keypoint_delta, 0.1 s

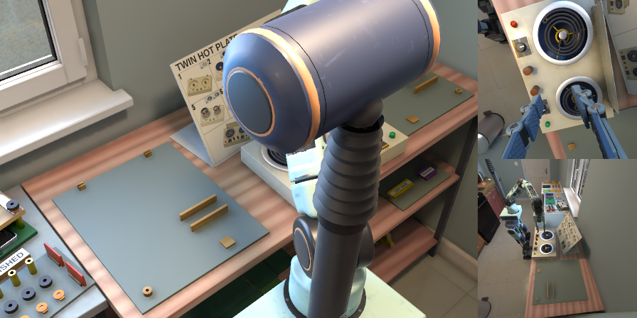R 245 824 1201, 0 100 0, -60 0 80, 50. Base. Camera 1085, -1 67 75, 100 1 0

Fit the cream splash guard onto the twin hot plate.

done
